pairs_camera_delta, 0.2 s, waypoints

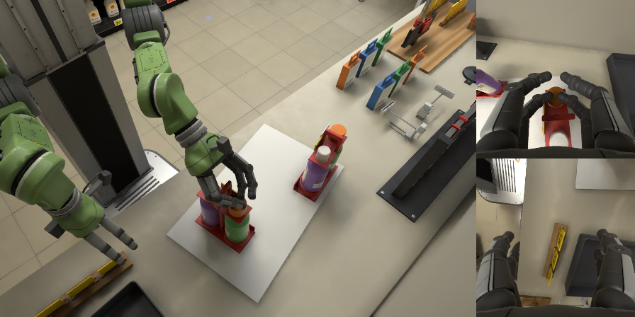R -289 159 696, 6 55 83, 84 43 -35, 126, tips 18 -74 147, 18 74 147, -18 74 147, -18 -74 147. L 5 80 668, 58 78 25, -64 62 -45, 12, tips 18 14 147, 18 -14 147, -18 -11 145, -18 10 145. Base. Camera 806, 2 -57 -82

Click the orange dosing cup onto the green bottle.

R: position x=+2 y=+2 z=+0 rotation rx=+0.1 ry=-0.1 rz=+0.1 | L: position x=+1 y=-1 z=-3 rotation rx=+0.8 ry=-0.4 rz=+0.4 grip=+1 thumb thumb_x=+0 thumb_y=+0 thumb_z=+0 index index_x=+0 index_y=+0 index_z=+0 middle middle_x=+0 middle_y=-9 middle_z=+5 ring ring_x=+0 ring_y=+12 ring_z=+4 | base forward=+0 left=+0 turn_left=+0.0
